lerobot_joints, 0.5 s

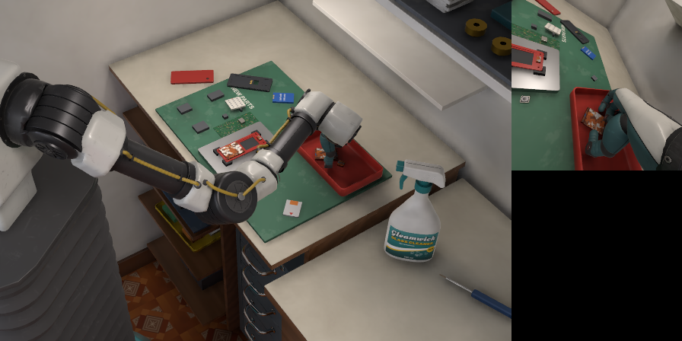R joints 20 43 71 60 -64 -34, 497 -509 906, 0 0 -100, 95 31 0, 24, tips 16 20 107, 16 74 108, 6 44 72, -10 40 62, -22 40 57. Torso joints 442. Base. Camera -716 -800 2172, 64 25 -73, 35 -94 -1
{"j1.pos": 20.2, "j2.pos": 43.1, "j3.pos": 70.8, "j4.pos": 60.2, "j5.pos": -64.4, "j6.pos": -34.5, "grip.pos": 25, "thumb_x.pos": 16.1, "thumb_y.pos": 19.7, "thumb_z.pos": 106.7, "index_x.pos": 16.3, "index_y.pos": 73.9, "index_z.pos": 107.9, "middle_x.pos": 6.4, "middle_y.pos": 43.9, "middle_z.pos": 72.1, "ring_x.pos": -9.9, "ring_y.pos": 39.9, "ring_z.pos": 62.0, "little_x.pos": -21.8, "little_y.pos": 40.1, "little_z.pos": 56.6, "t1.pos": 442.1, "forward.pos": 0.0, "left.pos": 0.0, "turn_left.pos": 0.0}

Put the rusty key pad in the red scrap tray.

{"j1.pos": 16.1, "j2.pos": 46.3, "j3.pos": 80.8, "j4.pos": 62.6, "j5.pos": -66.7, "j6.pos": -30.4, "grip.pos": 25, "thumb_x.pos": 16.0, "thumb_y.pos": 19.7, "thumb_z.pos": 106.7, "index_x.pos": 16.2, "index_y.pos": 74.0, "index_z.pos": 107.9, "middle_x.pos": 6.4, "middle_y.pos": 43.2, "middle_z.pos": 73.3, "ring_x.pos": -9.9, "ring_y.pos": 39.9, "ring_z.pos": 64.9, "little_x.pos": -21.5, "little_y.pos": 39.7, "little_z.pos": 58.5, "t1.pos": 442.1, "forward.pos": -0.1, "left.pos": -0.1, "turn_left.pos": 0.0}
